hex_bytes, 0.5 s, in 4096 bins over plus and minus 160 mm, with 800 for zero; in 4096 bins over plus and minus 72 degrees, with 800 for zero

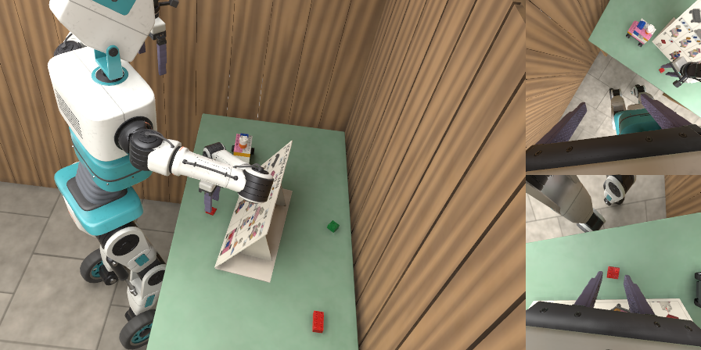R -34 1393 1120, 0 100 1, 37 0 93, 50. L -265 987 1386, 0 100 0, 61 0 -79, 128. Base. Camera 2182, 8 74 67, 99 -11 0

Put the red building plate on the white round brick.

8067EE8908017F980E9C3800800800800800800000800800800
